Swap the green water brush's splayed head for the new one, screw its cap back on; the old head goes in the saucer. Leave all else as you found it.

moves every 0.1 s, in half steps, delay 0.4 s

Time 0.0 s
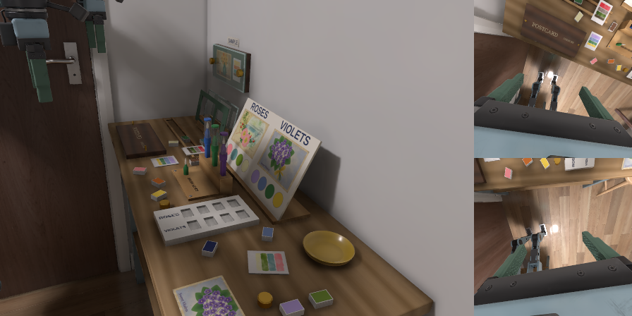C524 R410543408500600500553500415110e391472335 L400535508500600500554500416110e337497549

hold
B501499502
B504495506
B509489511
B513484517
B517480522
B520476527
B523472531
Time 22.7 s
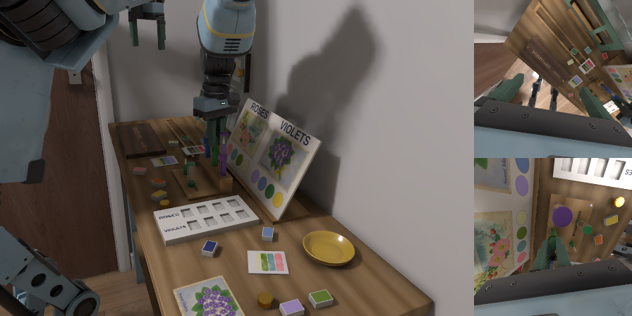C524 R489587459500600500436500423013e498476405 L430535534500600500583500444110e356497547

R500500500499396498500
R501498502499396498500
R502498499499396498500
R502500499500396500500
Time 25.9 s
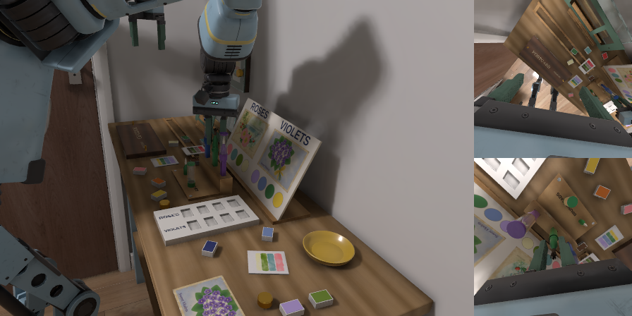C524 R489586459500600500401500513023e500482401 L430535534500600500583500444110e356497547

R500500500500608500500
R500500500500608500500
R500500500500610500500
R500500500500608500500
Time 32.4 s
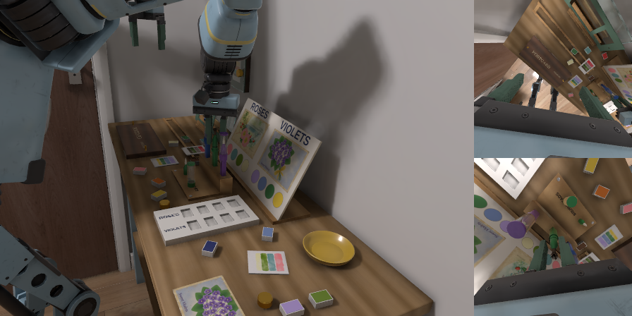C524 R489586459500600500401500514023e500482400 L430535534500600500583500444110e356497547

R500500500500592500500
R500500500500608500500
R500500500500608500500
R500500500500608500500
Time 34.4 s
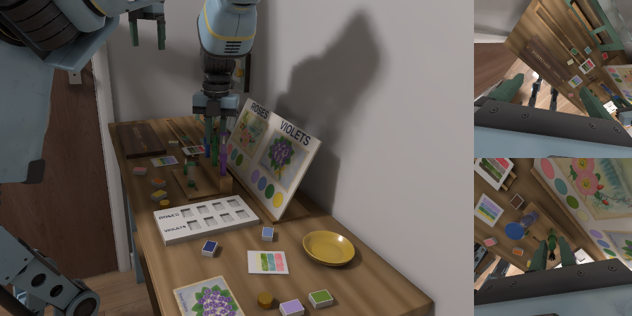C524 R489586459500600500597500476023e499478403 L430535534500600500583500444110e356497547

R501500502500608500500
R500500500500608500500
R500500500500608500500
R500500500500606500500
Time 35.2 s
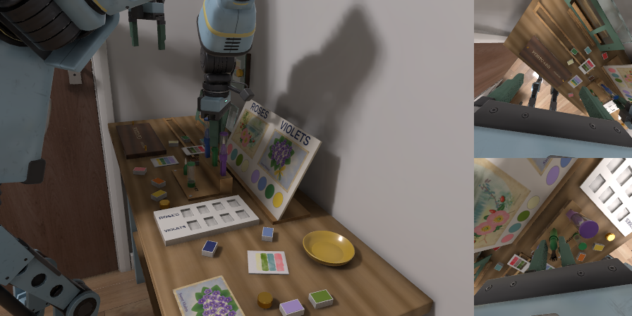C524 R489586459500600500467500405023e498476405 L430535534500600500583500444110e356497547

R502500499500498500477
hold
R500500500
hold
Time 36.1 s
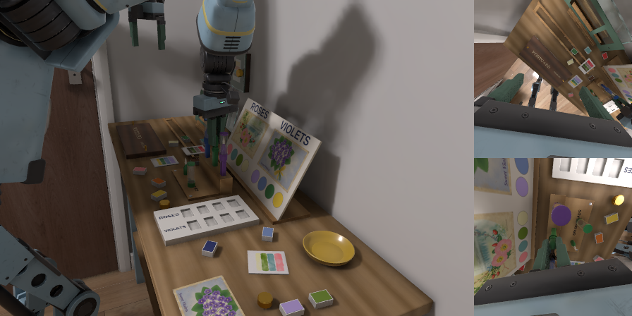C524 R489586459500600500427500431013e498475406 L430535534500600500583500444110e356497547

R500500500500394500500
R500500500500394500500
R502500499500390500500
R502500499500392500500
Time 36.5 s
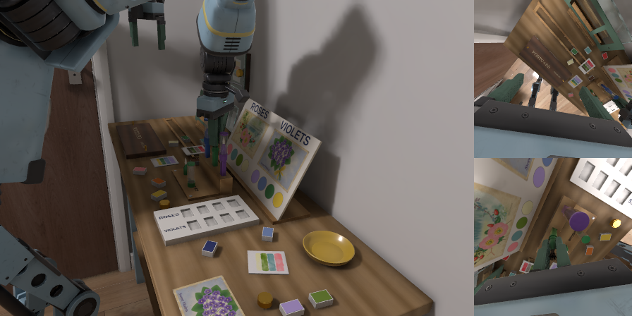C524 R489586459500600500464500407013e498476405 L430535534500600500583500444110e356497547

R502500499499392498500
R500500500499392498500
R500500500500390500500
R502500499500392500500
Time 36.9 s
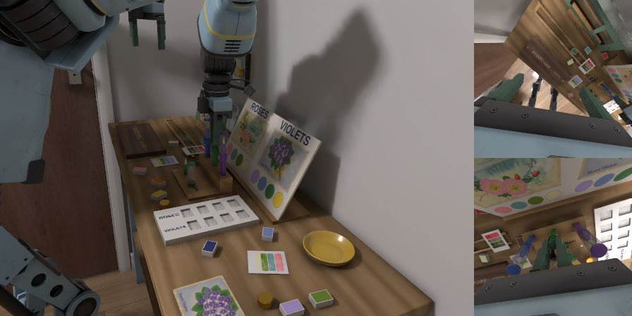C524 R489586459499600500544500410013e499478403 L430535534500600500583500444110e356497547

R502500499502392499500
R500500500501392497500
R500500500499390498500
R503500501499390498500
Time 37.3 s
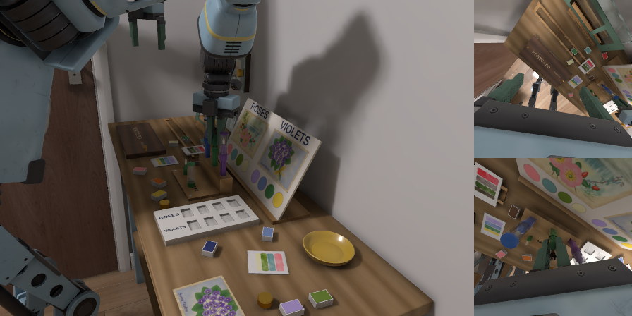C524 R489586459499600500596501472013e499479402 L430535534500600500583500444110e356497547

R503500501500392500500
R502500499502392499500
R502500499501392497500
R503500501501390497500
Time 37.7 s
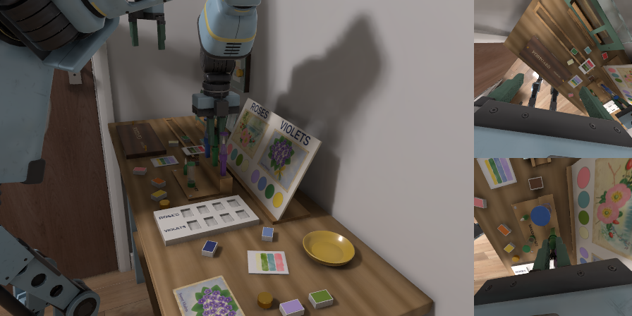C524 R489586459500600500586501552013e500480402 L430535534500600500583500444110e356497547

R501500502499392498500
R501500502500390500500
R503500501502390499500
R503500501502392499500
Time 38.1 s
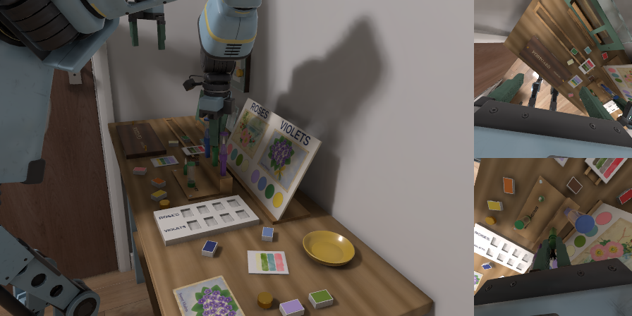C524 R489586459500600500520500598013e500481401 L430535534500600500583500444110e356497547

R500500500502392499500
R500500500501390497500
R501500502501398497510
R501500502500436500500
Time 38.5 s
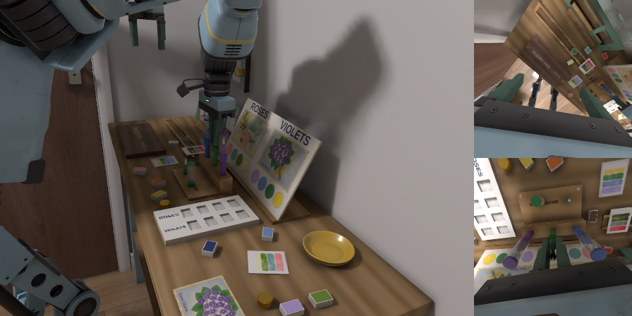C524 R489586459499600500450500586013e500481401 L430535534500600500583500444110e356497547

R500500500
R499500498500498500500
hold
R500500500
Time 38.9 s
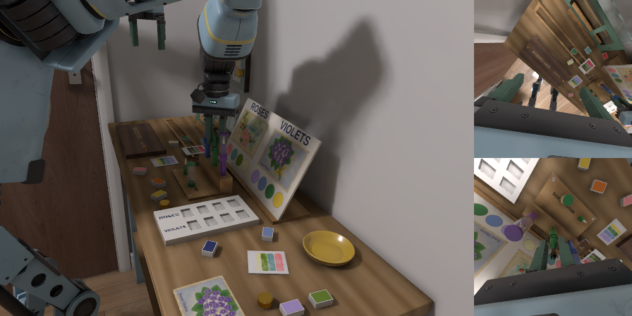C524 R489586459500600500402500518023e500482400 L430535534500600500583500444110e356497547

hold
hold
hold
hold
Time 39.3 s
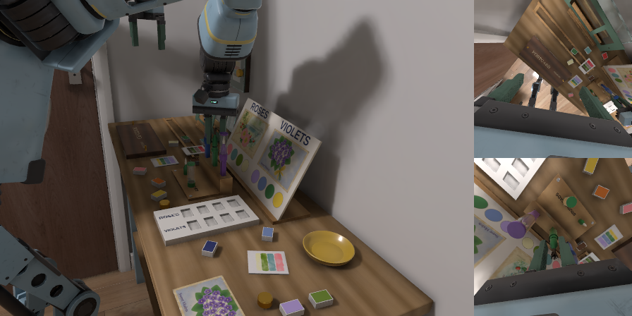C524 R489586459500600500401500514023e500482400 L430535534500600500583500444110e356497547

R500500500500546500500
R500500500500592500500
R500500500500606500500
R500500500500608500500
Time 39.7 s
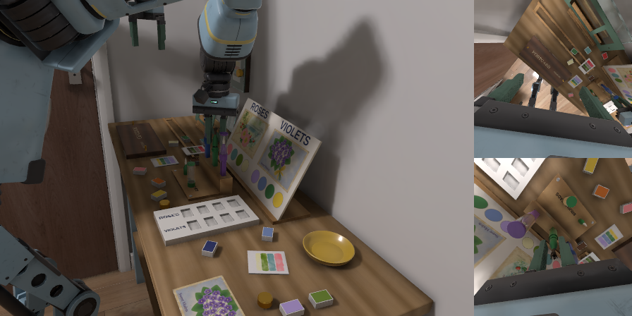C524 R489586459500600500401500514023e500482400 L430535534500600500583500444110e356497547

R500500500500610500500
R500500500500610500500
R500500500500608500500
R500500500500608500500
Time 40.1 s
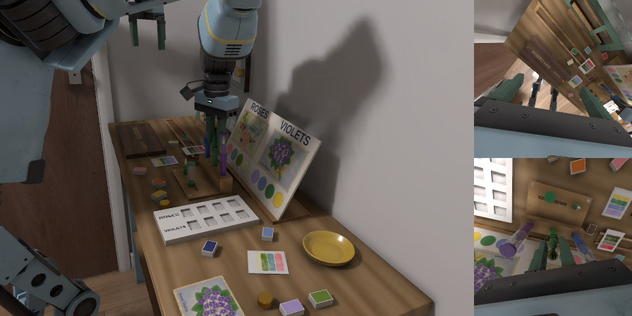C524 R489586459500600500423500564023e500481401 L430535534500600500583500444110e356497547

R500500500500610500500
R500500500500608500500
R500500500500608500500
R500500500500608500500
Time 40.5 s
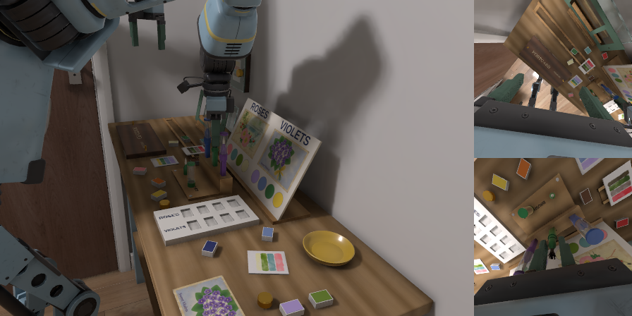C524 R489586459500600500505500600023e500480401 L430535534500600500583500444110e356497547

R500500500501608502500
R500500500501608502500
R500500500500608500500
R500500500500606500500
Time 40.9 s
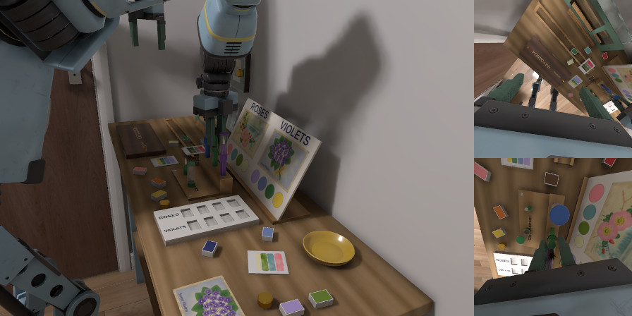C524 R489586459500600500578500563023e500480402 L430535534500600500583500444110e356497547

R500500500500608500500
R500500500500610500500
R500500500500610500500
R498500501501608502500
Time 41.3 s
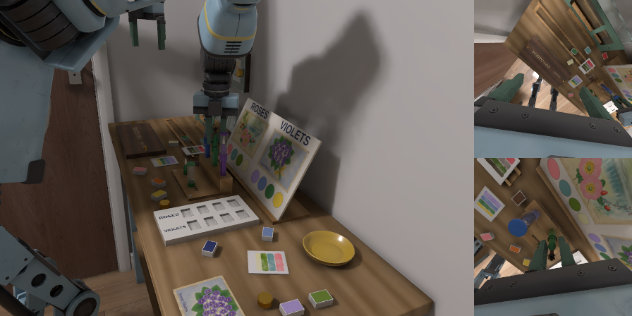C524 R489586459500600500599500486023e499479402 L430535534500600500583500444110e356497547

R498500501501608502500
R500500500500610500500
R500500500500608500500
R500500500500608500500
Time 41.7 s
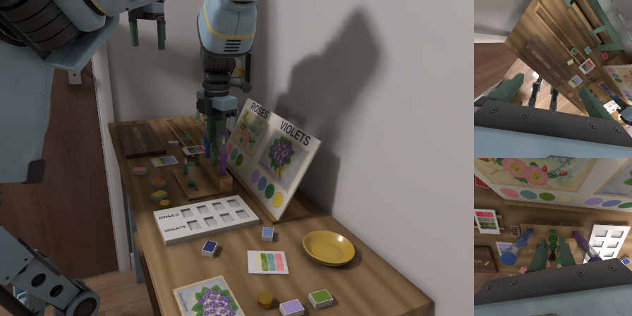C524 R489586459500600500556500417023e499478404 L430535534500600500583500444110e356497547

R500500500500610500500
R500500500500602500500
R500500500500564500500
hold
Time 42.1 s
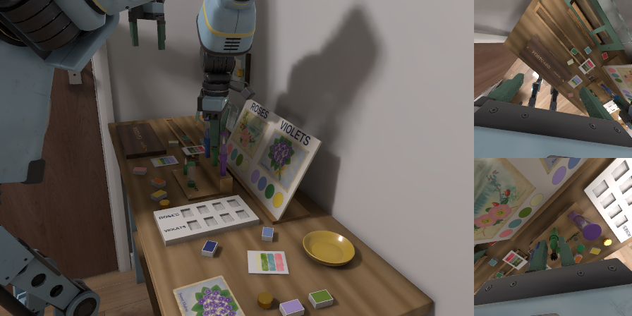C524 R489586459500600500478500403023e498476405 L430535534500600500583500444110e356497547

hold
R500500500501500502477
hold
hold
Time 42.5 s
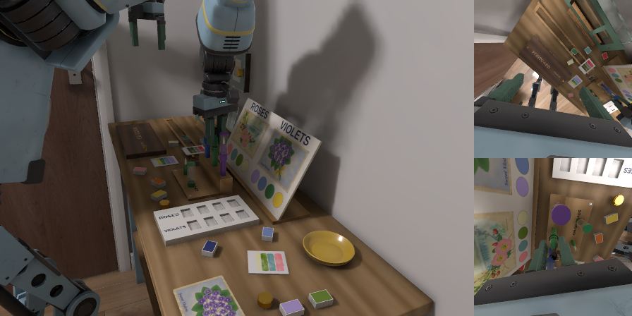C524 R489586459500600500427500432023e498475406 L430535534500600500583500444110e356497547

hold
hold
hold
R500500500499456498500
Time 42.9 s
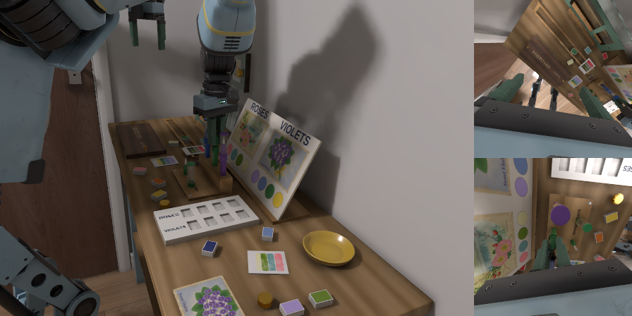C524 R489586459500600500426500432013e498475405 L430535534500600500583500444110e356497547

R500500500499412498500
R500500500500398500500
R502500499500400500500
R502500499500400500500
R502500499500398500500
R502500499501398497500
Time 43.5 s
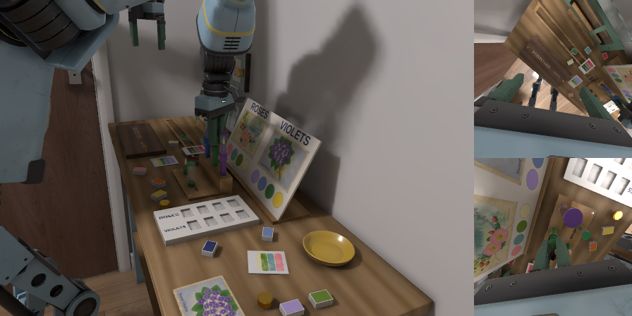C524 R489586459500600500453500412013e498476405 L430535534500600500583500444110e356497547

R502500499501398497500
R500500500499398498500
R501498502500398500500
R501498502500398500500
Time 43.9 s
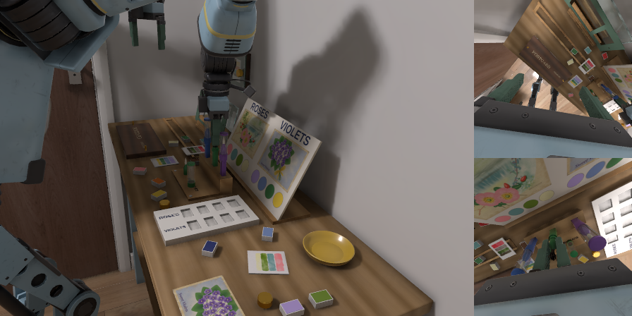C524 R489586459499600500527500404013e499478403 L430535534500600500583500444110e356497547

R502498499499400498500
R502498499501398497500
R500498500502396499500
R501498502500396500500
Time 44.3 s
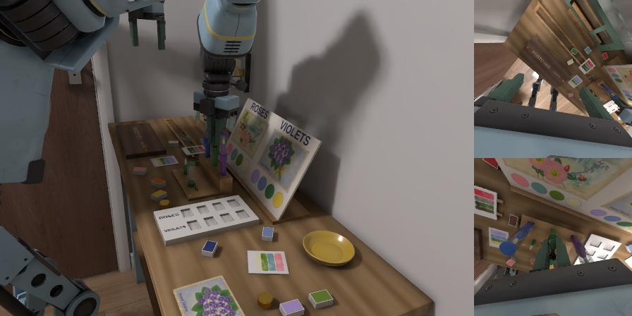C524 R489586459499600500587501451013e499479402 L430535534500600500583500444110e356497547

R503498501499400498500
R502498499501400497500
R500496500502404499500
R499488498500440500500
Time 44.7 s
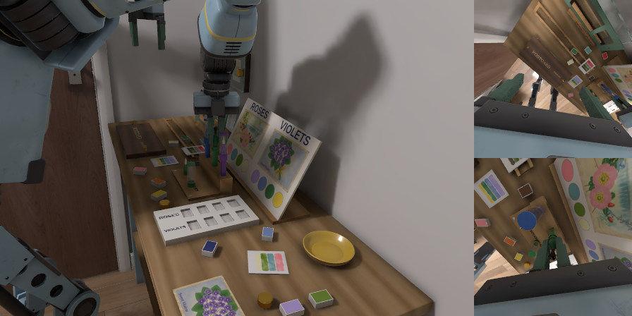C524 R489585459499600500596500527013e500480401 L430535534500600500583500444110e356497547

R500478500
R500472500
R500470500
R500480500
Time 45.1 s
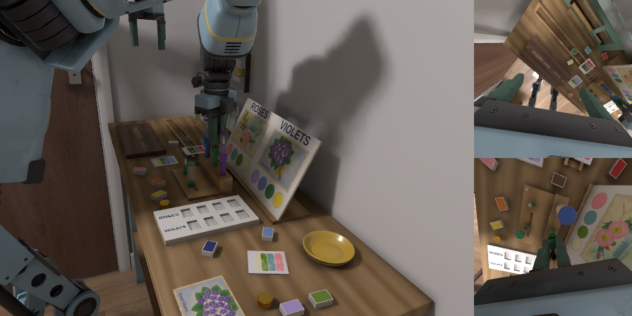C524 R489585459500600500552500585013e500480400 L430535534500600500583500444110e356497547

hold
hold
R500480500500520500500
R500458496500542500500
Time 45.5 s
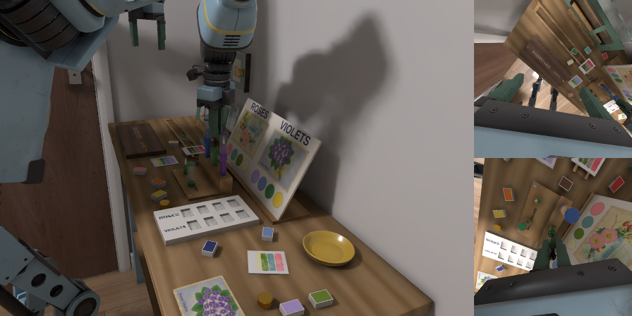C524 R489579459500600500545500590013e499478397 L430535534500600500583500444110e356497547

R509442479500548500500
R517436458498548501500
R526458437498546501500
R531490422500542500500e485540400
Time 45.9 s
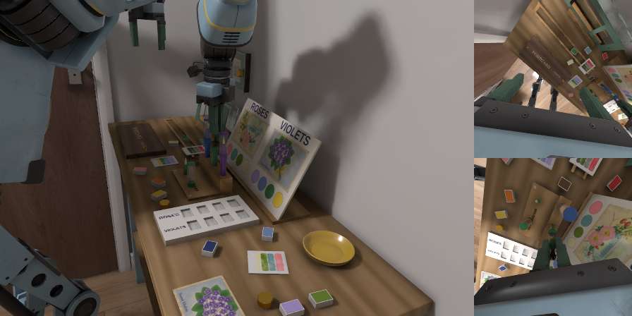C524 R489576459500600500550500586013e498477396 L431536534500600500583500444110e356497547

R531506424500538500500e483552407
R527508435498532501500e479526429
R524506438497530499500e472484453
R526506433497534499500e463442472
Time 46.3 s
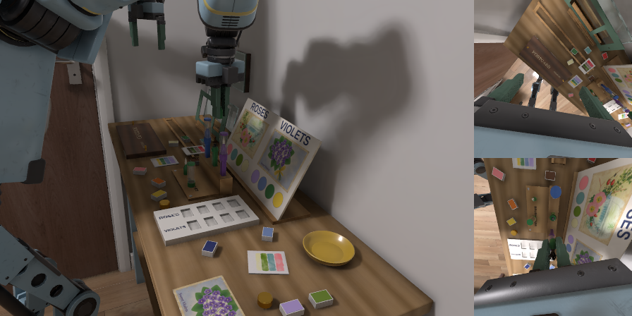C524 R492565453500600500575500566013e495477380 L430535534500600500583500444110e356497547

R532508420498540501500e454432473
R538506409500544500500e451442471
R540506403500548500500e454450472
R540508403498548501500
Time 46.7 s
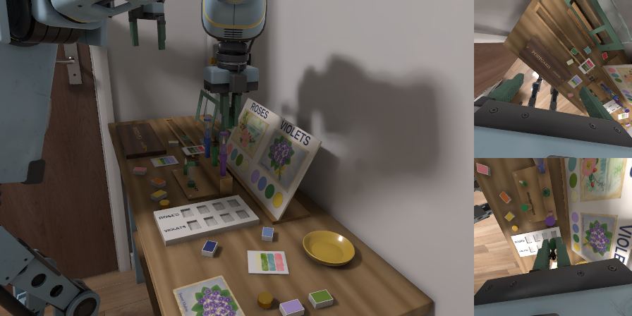C524 R499566435500600500592500540013e491482364 L431535534500600500583500444110e356497547

R540510403498548501500
R538508404500548500500
R541508405500548500500
R546508407498548501500
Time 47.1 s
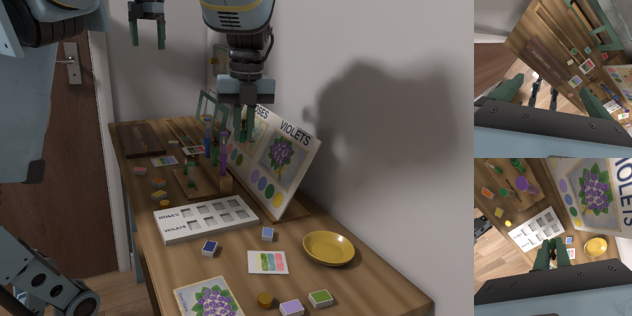C524 R507567416500600501600500507013e480468358 L430535534500600500583500444110e356497547

R555508412498548501500
R568506429498548501500
R585506454498548501500
R596508480499548498500
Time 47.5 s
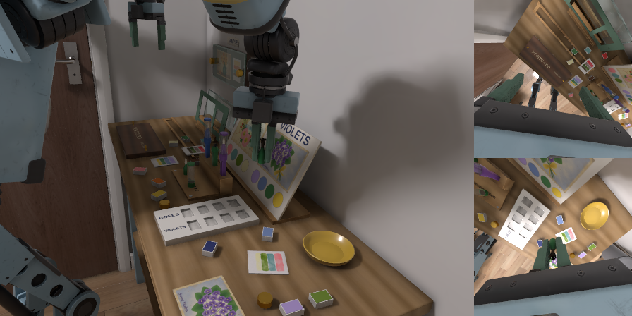C524 R516569394500600501595501470013e473464353 L430535534500600500583500444110e356497547

R597518505499548498500
R589536517500550500500
R565566516500548500500
R540588512499540498500
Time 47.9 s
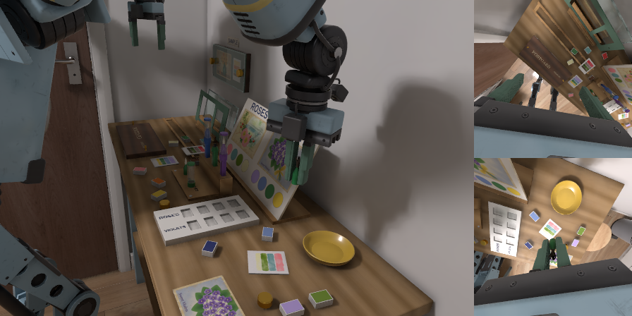C524 R531570379499600500578501437013e476469352 L430535534500600500583500444110e356497547

R521598509499522498500
R509592505499506498500
R501580502
R499562503
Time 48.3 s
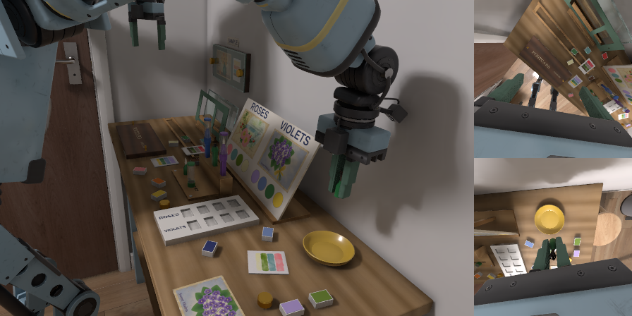C524 R549578380499600500549501413013e487485357 L430535534500600500583500444110e356497547

R499540503500500500500
R500524500
R500510500
hold
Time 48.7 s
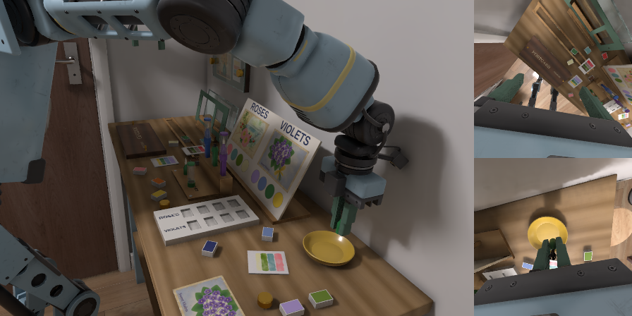C524 R552596381500600500540500408013e492502358 L430535534500600500583500444110e356497547

hold
hold
R495500504
R489502511
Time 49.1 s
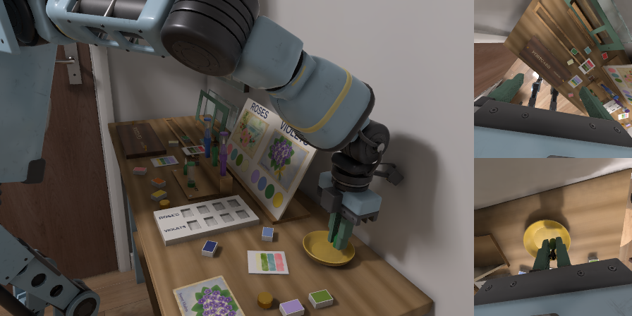C524 R552605381500600500540500408013e492507359 L430535534500600500583500444110e356497547

R485508515
R483518516
R489524509
R497524503
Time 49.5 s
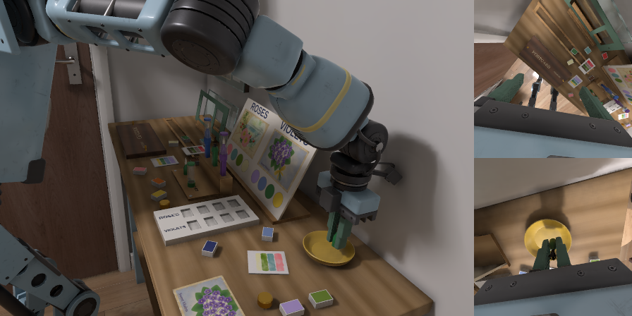C524 R551605382500600500540500408013e492507359 L430535534500600500583500444110e356497547

R502516499
R500510500
R500506500
R500504500
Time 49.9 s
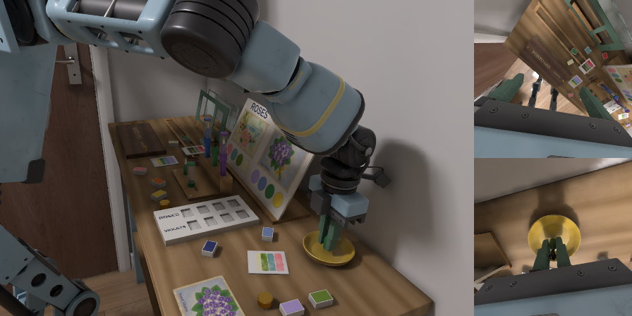C524 R549609384499600500540500408013e492508359 L430535534500600500583500444110e356497547

hold
R500504500500500500500
hold
R500500500
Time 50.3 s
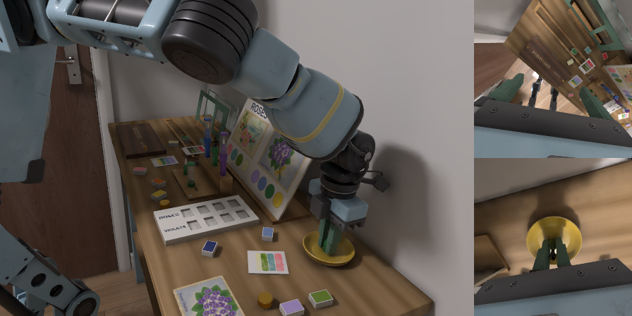C524 R549610384500600500540500408013e492510359 L430535534500600500583500444110e356497547

hold
hold
hold
R500500500500500500517
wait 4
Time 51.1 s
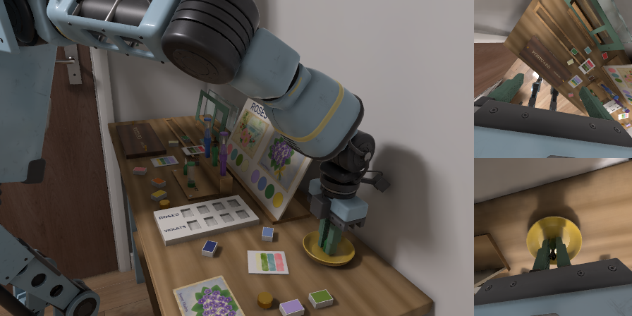C524 R549610384500600500540500408013e492510359 L430535534500600500583500444110e356497547

R500486500
R498464501
R496434500
R490410498500500500503
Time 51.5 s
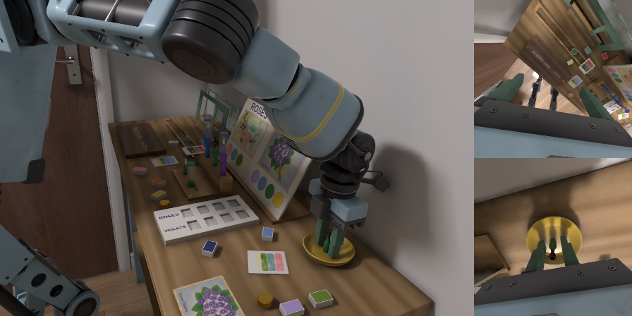C524 R549610384500600500540500408030e492510359 L430535534500600500583500444110e356497547

R466416492
R433434484
R408464488
R399488496
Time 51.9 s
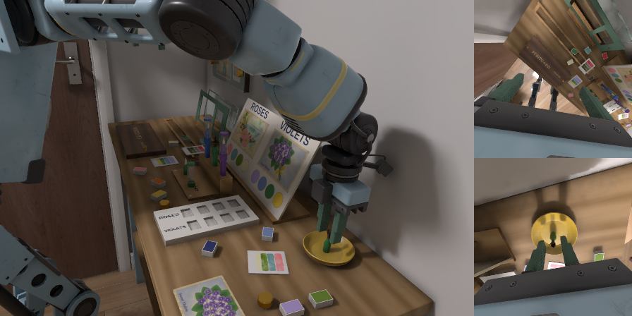C524 R548600384500600500540500408030e492502359 L431535534500600500583500444110e356497547

R399500518
R405500542
R416500563
R426500578
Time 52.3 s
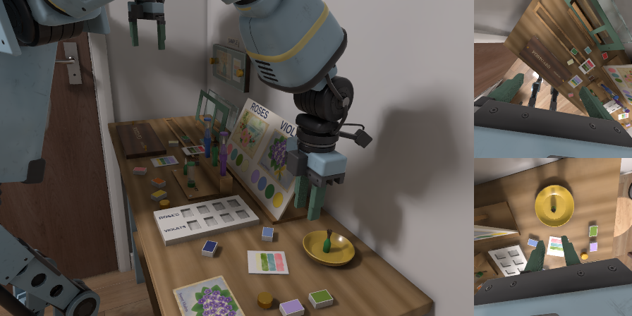C524 R533588382501600500540500408033e486480357 L430535534500600500583500444110e356497547

R436500585
R441500587
R442500589
R442500589e526520532
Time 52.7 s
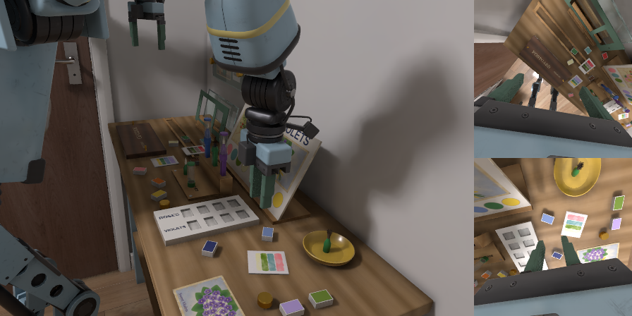C524 R513588393500600500540500408033e483469361 L430535534500600500583500444110e356497547

R444500588500502500500e530534526
R442500589e533552521
R445498588e533558523
R450500579e532546541
